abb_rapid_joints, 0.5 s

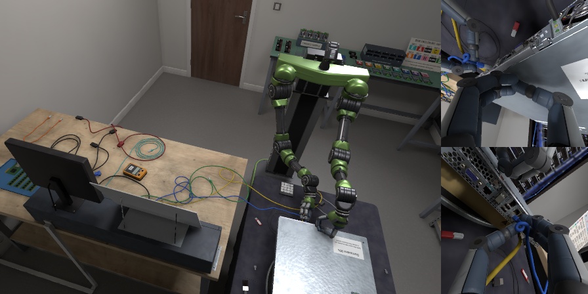R joints -30 30 76 -18 -51 61, 793 51 906, 98 -20 -1, -10 -53 84, 1, tips 0 1 139, 12 17 146, -12 21 147. L joints -5 61 48 -8 -71 -122, 856 113 940, 19 -44 -88, 74 66 -17, 0, tips 0 5 128, 12 -3 126, -12 -4 130. Torso joints 480. Base. Camera 1596 -321 2107, -70 -11 -70, -24 97 8
T_ROB_R: MoveAbsJ [-29.9,29.9,75.5,-18.2,-51.4,61.2], vmax, fine, tool0;
T_ROB_R: g_MoveTo 1.2;
T_ROB_R: Set_thumb [0.0,0.9,138.5];
T_ROB_R: Set_index [11.5,17.3,146.2];
T_ROB_R: Set_middle [-11.5,21.0,146.5];
T_ROB_L: MoveAbsJ [-4.7,60.8,48.5,-8.1,-71.4,-121.6], vmax, fine, tool0;
T_ROB_L: g_MoveTo 0.0;
T_ROB_L: Set_thumb [0.0,4.6,128.0];
T_ROB_L: Set_index [11.5,-3.3,126.4];
T_ROB_L: Set_middle [-11.5,-4.0,130.4];
Set_torso [479.6];
Set_base [0.0,0.0,0.0];

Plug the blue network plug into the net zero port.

T_ROB_R: MoveAbsJ [-28.8,27.1,72.8,-21.8,-37.1,58.9], vmax, fine, tool0;
T_ROB_R: g_MoveTo 0.0;
T_ROB_R: Set_thumb [0.0,16.8,127.4];
T_ROB_R: Set_index [11.5,-5.2,136.6];
T_ROB_R: Set_middle [-11.5,20.8,146.4];
T_ROB_L: MoveAbsJ [-4.7,60.6,47.8,-7.9,-70.7,-121.5], vmax, fine, tool0;
T_ROB_L: g_MoveTo 0.1;
T_ROB_L: Set_thumb [0.0,4.1,127.7];
T_ROB_L: Set_index [11.5,-3.6,129.4];
T_ROB_L: Set_middle [-11.5,-3.7,129.9];
